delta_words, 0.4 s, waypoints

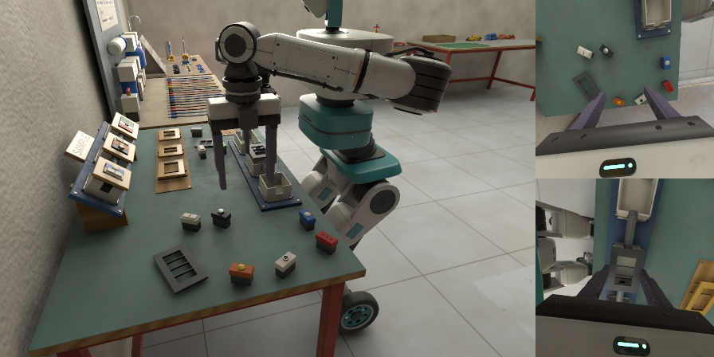R -29 419 959, 0 100 0, -96 0 -29, 71. L -45 320 575, 0 100 0, 96 0 28, 88. Base. Camera 508, 0 49 87, 100 1 0

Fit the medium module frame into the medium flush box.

R right 1 down 16 cw 1 close 10 L right 0 B500500500
